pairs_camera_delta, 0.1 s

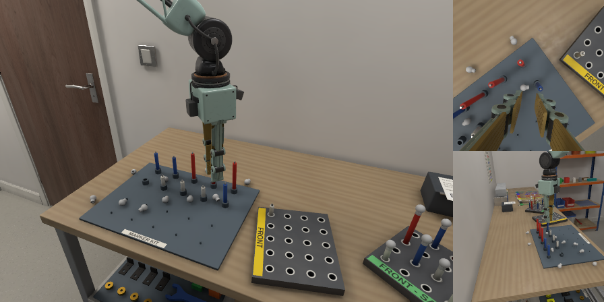R -33 51 778, 1 88 48, 38 44 -81, 28. Base. Camera 547, 1 -87 -48

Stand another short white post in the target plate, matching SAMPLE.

position x=-28 y=+7 z=+17 rotation rx=+0.2 ry=-0.5 rz=+0.9 | base forward=+0 left=+0 turn_left=+0.0
